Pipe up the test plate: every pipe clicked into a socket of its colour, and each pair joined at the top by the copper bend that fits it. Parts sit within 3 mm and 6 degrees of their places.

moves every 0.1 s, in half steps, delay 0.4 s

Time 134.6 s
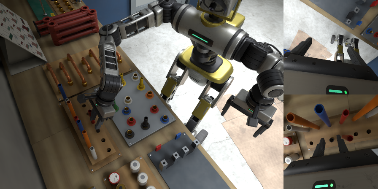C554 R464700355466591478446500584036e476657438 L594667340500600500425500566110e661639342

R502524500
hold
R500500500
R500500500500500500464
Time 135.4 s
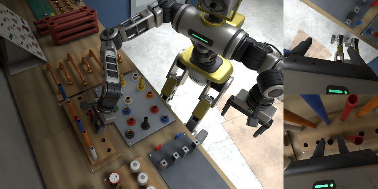C554 R465711355466591478446500584027e476662439 L594667340500600500425500566110e661639342

R500472500
R502444500
R512430500
R527432498
R557442497
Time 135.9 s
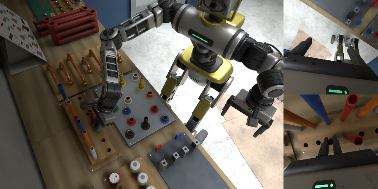C554 R465710355466591478446500584014e476661439 L594667340500600500425500566110e661639342

R586456495
R602476494
R604494494
R592518496
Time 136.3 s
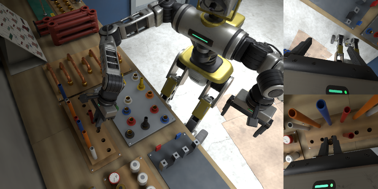C554 R469696355466591478446500584014e476655437 L594667340500600500425500566110e661639342

R576534496
R545536497
R520530499
R506520501
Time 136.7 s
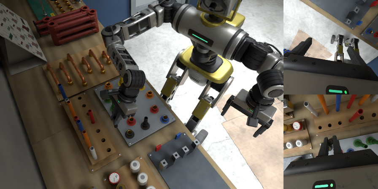C554 R487692354465591478446500584014e480654432 L594667340500600500425500566110e661639342

hold
hold
hold
R498508500
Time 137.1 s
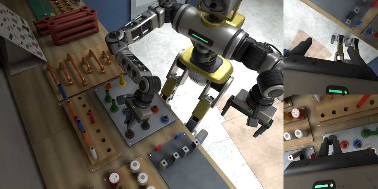C554 R498699353466591478446500584014e484658428 L594667340500600500425500566110e661639342

R498516498
R500524500
R502526500
R500528500
R498530500
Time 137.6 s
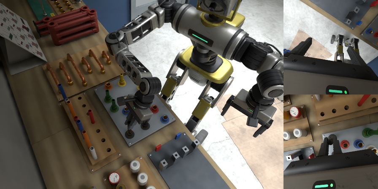C554 R498701353466591478446500584014e484659428 L594667340500600500425500566110e661639342

R500532500
R500534500
R500540500
R498548500
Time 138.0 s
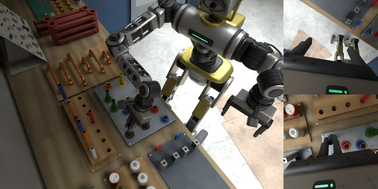C554 R498706353466591478446500584014e484662429 L594667340500600500425500566110e661639342

R498550500
R498546500
R498532500
R498516500
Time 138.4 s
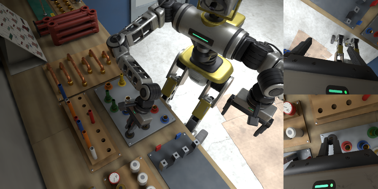C554 R499708353465591477446500584014e484663429 L594666341500600500425500566110e661639342

R498504500
R498496500
R498494500
hold
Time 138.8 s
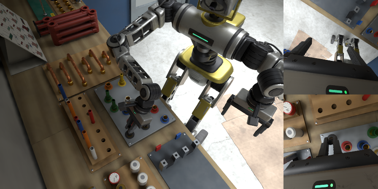C554 R499708353465591477446500584014e484663429 L594667340500600500425500566110e661639342

hold
R500496500500500500522
R500498500
hold
R500496500502500500500
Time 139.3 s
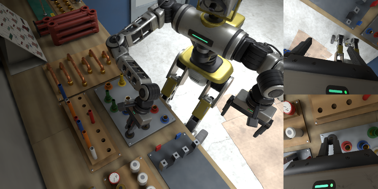C554 R498708353466591478446500584014e484663429 L594667340500600500425500566110e661639342

R500474500e499478496
R500448500
R500430500
R497424504500498500500
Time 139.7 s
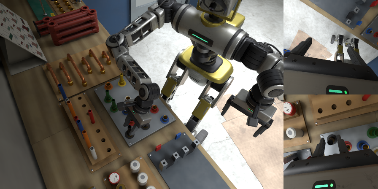C554 R498708353466591477446501584036e484662429 L594666340500600500425500566110e661639342

R489438520500490498500
R475460541503482496500
R462478559505474495500
R457488570507468493500
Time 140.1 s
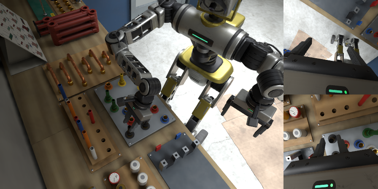C554 R498696353466591478446500584036e483654428 L594667340500600500425500566110e661639342

R453494578507464493500
R453498580507464493500
R451502579509464493500
R451506579509464493500
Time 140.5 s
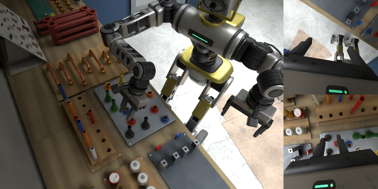C554 R492688363472593475434500575036e474653441 L594667340500600500425500566110e661639342

R453506580509464495500
R453506580509464495500
R451508579511462498500
R451510581511462498500
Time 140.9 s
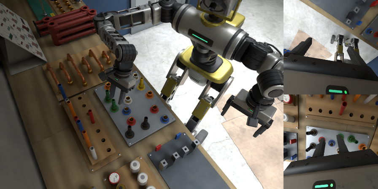C554 R482687380484595475416500554036e466654461 L594667340500600500425500566110e661639342

R451510581511464498500
R451512581511464498500
R451512579510464500500
R451514581510464500500
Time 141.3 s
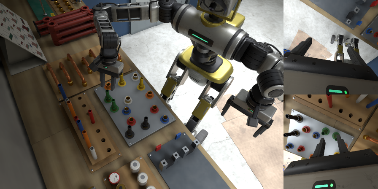C554 R473689395492597477406500533036e464654476 L594667340500600500425500566110e661639342

R451516581510464500500
R449518581510462502500
R449518579510462502500
R449520579512464502500
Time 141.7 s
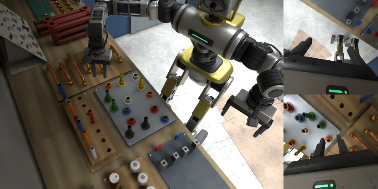C554 R462691414499599484400500503036e466654495 L594667340500600500425500566110e661639342

R451524579512464504500
R451526577509464506500
R454528572507466505500
R460532561508470503500
